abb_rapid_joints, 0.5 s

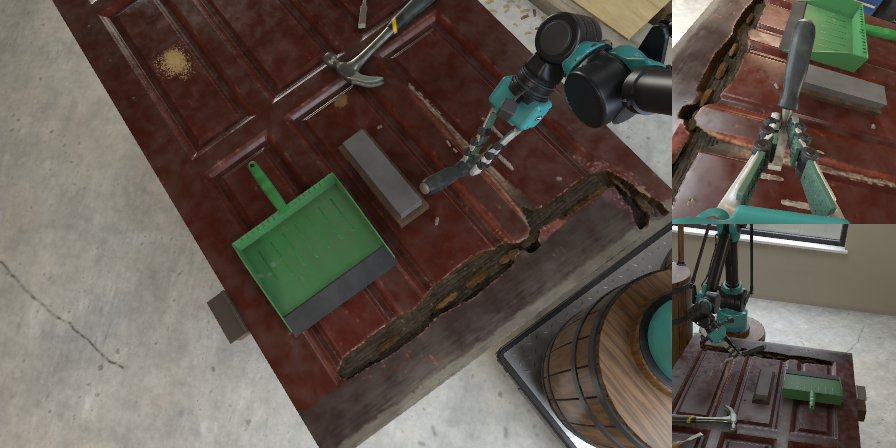R joints 97 14 137 42 96 82, 322 -509 893, 67 3 -74, 5 -100 1, 12. Camera 631 -207 1793, -4 -37 -93, -81 55 -19
MoveAbsJ [97.1,14.1,136.9,41.7,96.3,82.1], vmax, fine, tool0;
g_MoveTo 12.3;

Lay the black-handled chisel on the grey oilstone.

MoveAbsJ [90.3,16.7,129.8,35.6,98.0,70.2], vmax, fine, tool0;
g_MoveTo 0.3;
